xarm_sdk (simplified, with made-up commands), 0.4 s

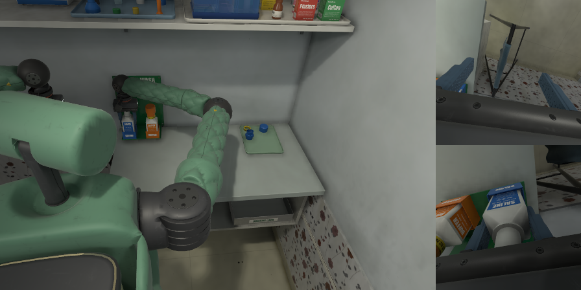R 910 -43 104, 0 0 -100, 6 100 0, 56. L 579 172 322, 0 0 -100, 0 100 0, 110. Camera -353 -207 957, 75 -18 -63, -19 -98 6
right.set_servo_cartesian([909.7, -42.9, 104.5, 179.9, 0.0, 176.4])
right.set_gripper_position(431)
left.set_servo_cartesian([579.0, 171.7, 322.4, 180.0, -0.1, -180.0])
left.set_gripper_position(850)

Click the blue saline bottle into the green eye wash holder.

right.set_servo_cartesian([909.1, -43.4, 82.5, 180.1, -0.5, 176.4])
right.set_gripper_position(339)
left.set_servo_cartesian([578.4, 171.5, 322.7, 180.0, -0.1, -180.0])
